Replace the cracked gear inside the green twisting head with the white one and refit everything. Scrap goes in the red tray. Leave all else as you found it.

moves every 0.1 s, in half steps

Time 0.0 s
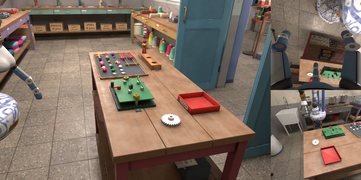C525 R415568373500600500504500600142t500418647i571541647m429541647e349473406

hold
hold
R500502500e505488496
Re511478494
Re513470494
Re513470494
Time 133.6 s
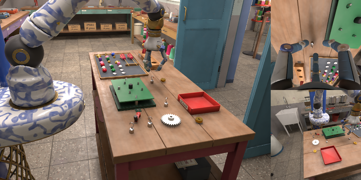C525 R520585489501600500403500523045t500469647i526515647m473515646e469488436

R417500412499536503500
R420500415499536503500
R424500420499534503500
R440500436499526503500
R460500457498518501500
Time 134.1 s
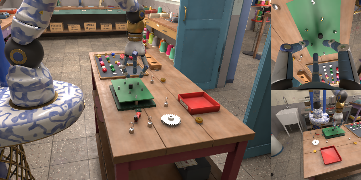C525 R500585468501600501414500551045t500469647i526515647m473515646e450473426

R480502479
R493502492499502503500
hold
hold
hold
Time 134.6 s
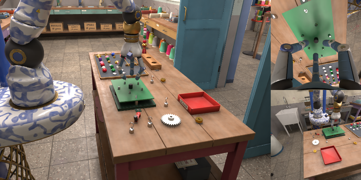C525 R497585465500600500416500555045t500469647i526515647m473515646e448472425

R499512498t500506500i496497500m504499500
R499526496
R499536498t500506500i496497500m504498501
R497538499t500506500i495498500m504498501
R497534499t500506500i495498500m504497500
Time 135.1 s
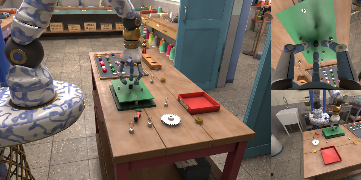C525 R497592465500600500416500554033t500477647i521512647m478513647e452474426

R499528498t500506500i495498500m505497500
R500518500t500506500i495497500m505497500
R500510500t500506500i495497500m505497500
Rt500506500i495497500m505497500
Rt500506500i495497500m505497500
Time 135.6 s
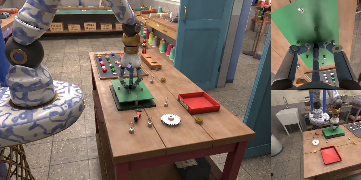C525 R497597465500600500416500554018t500485647i515509647m484509647e455476427

Rt500500499i495497499m501499499
Rt500503498i498499499m503498498
Rt500514493i486492492m516490491
Rt500524487i475485482m528484481
Rt500523487i475485481
Ri476486482m527484481
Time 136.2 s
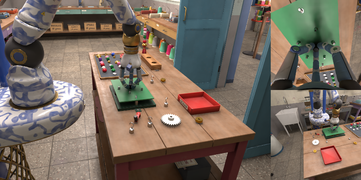C525 R497597465500600500416500554011t500488647i511507646m486509647e455476427

R500486500
R500474500
R501464502t500523486i474485480m528482479
R510464505500506500500
R538464512498530501500t500525484i472483477m531481476
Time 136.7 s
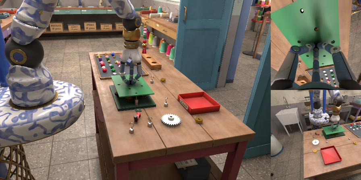C525 R497592465500600500416500555011t500488647i511507646m486509647e452474426

R564470520498554501500t500528482i469482473m533479472
R581484527500568500500t500529480i468481471m534478470
R586494528500576500500t500529481
R588498527500576500500i468482472
R588500529500576500500
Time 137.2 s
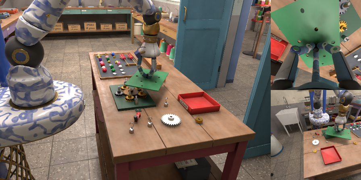C525 R519587472499600499465500594011t500489646i510506646m486509647e462481433

R588500527500576500500
R586502528499576498500
R583514526501576497500
R578530524501574497500
R562554519499562498500
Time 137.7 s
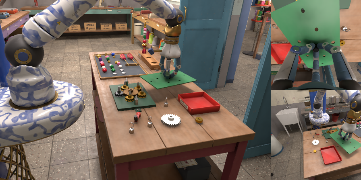C525 R541590479499600500535501594011t500489646i510507646m486509647e475498443

R541572514499546498500
R519568506501526497500
R508552499
R499532498
R500516500500500500500
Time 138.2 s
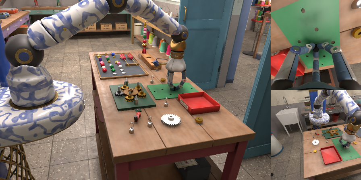C525 R547605481500600499555501584011t500489646i510507646m486509647e481509447

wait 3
R497504499
hold
Rt500522487i474485481m527482480
Rt500508496i490495495m510493495
R499502498t500499500i501500500m500500501
Rt500499500i501500500m499500500
R500500500t500499500i501500500m499501500
Rt500498499i501501499m499501499
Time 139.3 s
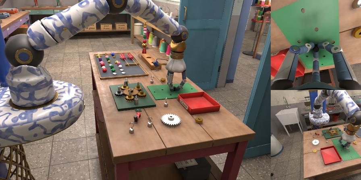C525 R547606481500600499555500584015t500486647i512508647m484510647e481509448

R498496501t500493499i504503499m496502499
R497476499t500486499i510506500m490505499
R492452496500494500500t500484500i514508501m487507500
R469434490500468500500t500488500i512506500
R441428482500440500500i507504500m496503500
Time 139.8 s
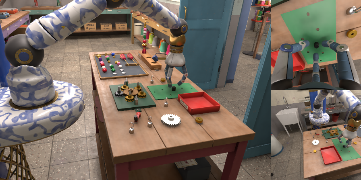C525 R544597480500600499546501589045t500469646i525515646m472516647e478502445

R410448472502418499500
R391476466500402500500
R381492462500396500500i501500500
R381496462498396501500
R383498462498398501500
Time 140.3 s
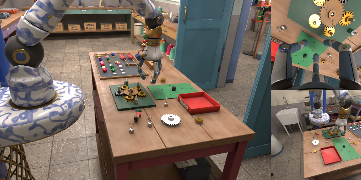C525 R520590472501600500471500596050t500467646i528516646m472517646e462481432

R391500466499404503500
R414500472499426503500m500499500
R443500482501448502500
R470500491501472502500
R490500497
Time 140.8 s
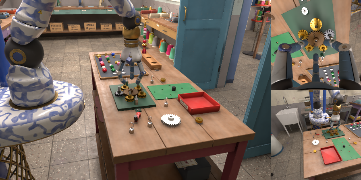C525 R497590465501600500416500555050t500467646i528516646m471516646e451473425

hold
hold
hold
R500514500t500504500i496498500m504498500
R499530498
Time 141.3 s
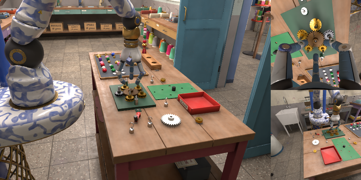C525 R497591465500600500416500554048t500468646i528516646m472516646e452474425

R499538498t500504500m504498500
R500538500t500504500i496498500m504498500
R498534501t500504500i496498500m504498500
R498528501t500504500i496498500m504498500
R500516500t500504500i496498500m504498500
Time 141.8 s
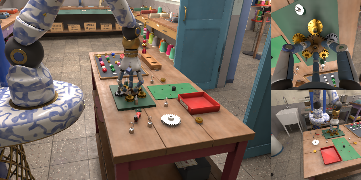C525 R497601465500600500416500554034t500475646i522513646m478513646e458477427

R500508500t500504500i496498500m504498500
R500504500t500504500i496498500m504498500
Rt500504500i497498500m504498500
Rt500504500i497498500m504498500
Rt500504500i497498500m504498500
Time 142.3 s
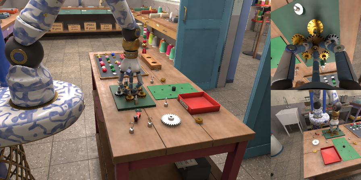C525 R497602465500600500416500554023t500481646i517510646m483510646e458478428

Rt500504500i497498500m499500500
Rt500499500i497498500m499500500
Ri497498500
R500502500i497498500
R500490500i501500500
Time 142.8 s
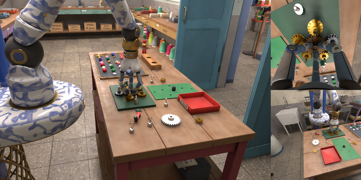C525 R497602465500600500416500554020t500481646i513507646m483510646e458478428

R502476499t500504498i495497497m506496497
R502456499t500509496i489494494m512493494
R504438499t500509496i489494494m512493494
R521424493t500507497i491495495m509495495
R543420490t500497504i504503505m496503505
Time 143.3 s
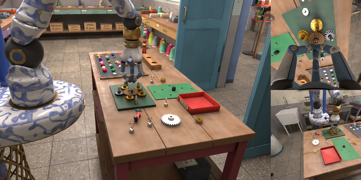C525 R499588464500600500416500555000t500489642i505502642m492504642e451473424

R570440482t500496504i503503505m496503505
R592464477t500499503i502502504m498502504
R593486475t500503501i498499501m503499501
R554498486t500504500i496497500m504498500
Rt500505500i496497500m505497500
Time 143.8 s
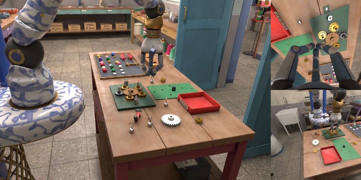C525 R517579459499600500416499555005t500488647i507504647m490506647e458477421

R500500500t500505500m505497500
Rt500505500
R498500501t500505500
R484500503t500498500i502502499m498501499
R467500509t500485500i513508500m488507500
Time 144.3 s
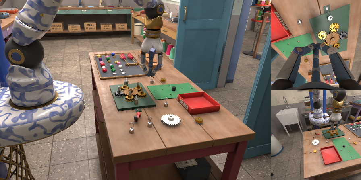C525 R517579459500600500416500555001t500492648i507504648m492505648e457476422

R442502516t500477499i521512499m480511499
R424508520t500479499i519511499m481511499
R422524520m488507499
R434542516
R459546510
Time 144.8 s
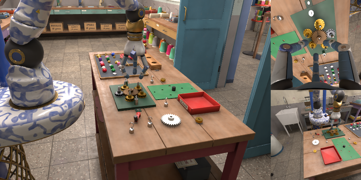C525 R501583464500600500416500555048t500467647i527516647m473516647e449472424

R483538506
R496522501
R500508500
hold
hold
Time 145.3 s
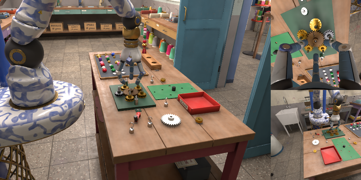C525 R497590465500600500416500554050t500467647i528517647m472516647e451473425

hold
R500512500t500506500i496497500m505497500
R500524500t500511500i491495500m509495500
R500534500t500503499i496498499m504498499
R499536498t500507498i490494497m510494497
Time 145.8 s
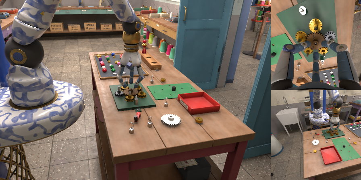C525 R497596465500600500416500554036t500474646i522513646m478513646e454475426

R497534499t500504500i497498500m503498500
R498528501t500503499i497498499m503498499
R500518500t500507498i492495497m508495497
R500510500t500500501i500500501m500500501
R500504500t500504499i496498499m504498499
